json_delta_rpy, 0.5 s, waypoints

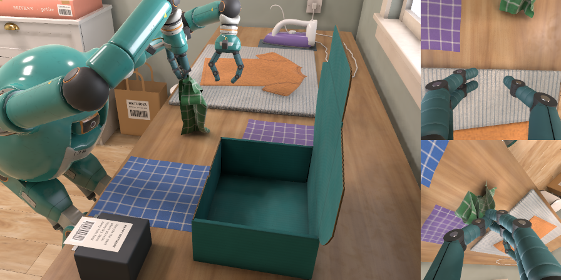R 457 94 989, -3 34 -94, -82 54 21, 0, tips 0 -6 145, 12 -1 146, -12 4 146. L 489 344 887, 6 -25 -97, -98 -20 0, 41, tips 0 29 145, 12 -28 147, -12 -29 147. Base. Camera 953 -783 1382, -36 77 -53, 91 42 0

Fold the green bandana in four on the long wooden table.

{"right": {"position": {"x": 5.6, "y": -11.7, "z": 49.0}, "rotation": {"roll": 6.2, "pitch": -8.5, "yaw": 15.8}, "thumb": {"thumb_x": 0.0, "thumb_y": 30.9, "thumb_z": -20.9}, "index": {"index_x": 0.0, "index_y": -23.1, "index_z": -15.0}, "middle": {"middle_x": 0.0, "middle_y": -22.9, "middle_z": -13.0}}, "left": {"position": {"x": -26.0, "y": 17.4, "z": 13.7}, "rotation": {"roll": -6.3, "pitch": -1.2, "yaw": 0.0}, "thumb": {"thumb_x": 0.0, "thumb_y": -0.3, "thumb_z": 0.0}, "index": {"index_x": 0.0, "index_y": 0.1, "index_z": 0.1}, "middle": {"middle_x": 0.0, "middle_y": 0.1, "middle_z": 0.1}}}
